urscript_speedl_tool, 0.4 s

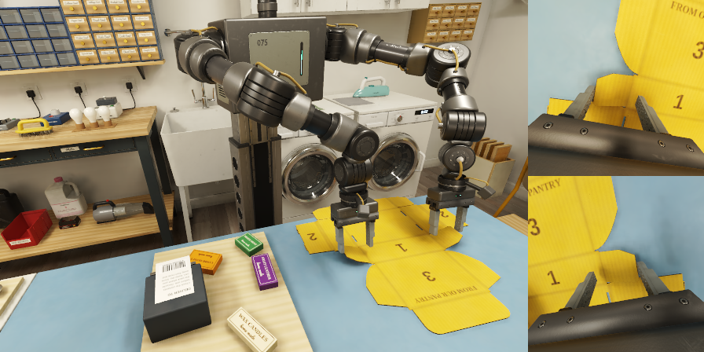R 221 506 568, 8 98 -20, -98 4 -20, 71. L 493 508 622, 0 98 -21, -98 -4 -19, 71. Base. Camera 1304, -2 45 89, 100 5 0

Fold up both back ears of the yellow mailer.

speedl(in_tool([-0.004, 0.042, 0.025, 0.00, 0.00, 0.00]), a=5) # right
rq_move(93) # right
speedl(in_tool([-0.005, -0.041, 0.023, 0.00, 0.00, 0.00]), a=5) # left
rq_move(93) # left
set_base([0.000, 0.000, 0.000])
